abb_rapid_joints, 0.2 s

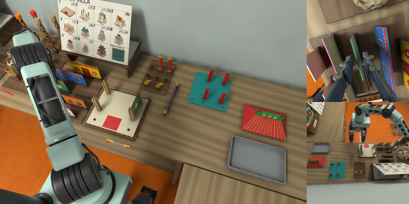R joints -43 61 12 59 -12 61 -35, 460 487 893, -1 -1 -100, 100 -1 -1, 26. Torso joints 396. Base. Camera -15 -245 1745, 50 19 -85, 31 -95 -3
MoveAbsJ [-42.7,61.3,12.1,58.9,-12.1,61.4,-35.1], vmax, fine, tool0;
g_MoveTo 26.0;
Set_torso [395.6];
Set_base [0.0,0.0,0.0];

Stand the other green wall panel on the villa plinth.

MoveAbsJ [-42.7,61.8,12.0,59.2,-12.2,60.5,-35.0], vmax, fine, tool0;
Set_base [-0.1,0.0,0.0];
